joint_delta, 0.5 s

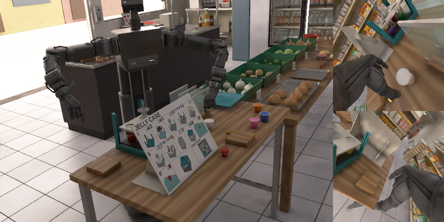R joints 102 71 -112 69 120 -50 -38, 568 -481 232, 0 1 -100, 90 43 0, 47, tips 13 -2 104, 13 80 105, 5 36 62, -8 34 55, -18 33 50. L joints 67 55 -86 94 90 -40 -37, 544 206 107, 14 7 -99, -40 92 0, 45, tips 13 0 104, 13 -78 105, 5 -36 63, -8 -34 56, -17 -33 50. Torso joints 775. Base. Camera 1938 -617 763, -86 35 -37, 40 91 -8

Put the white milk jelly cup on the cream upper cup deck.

R470480518432538485444500t500500500i501500500m500500500r500500499l500500500 L482481498488502511457499t500499500i500500500m500500499r500500500l500500499 B500500500
